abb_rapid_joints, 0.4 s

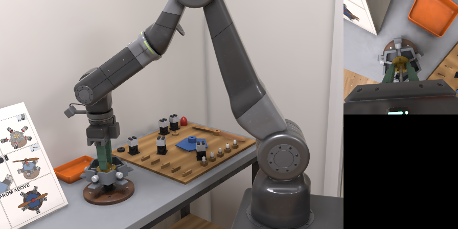R joints -11 32 91 0 56 2, 526 23 912, 0 0 -100, 15 -99 0, 31. Torso joints 405. Base. Camera -26 988 1424, 32 -89 -33, -94 -32 -6
MoveAbsJ [-10.8,32.2,91.1,0.0,56.4,2.1], vmax, fine, tool0;
g_MoveTo 31.4;
Set_torso [404.9];
Set_base [0.0,0.0,0.0];

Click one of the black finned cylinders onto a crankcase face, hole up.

MoveAbsJ [-10.5,26.7,86.4,0.0,66.6,2.0], vmax, fine, tool0;
Set_base [0.0,-0.1,0.0];
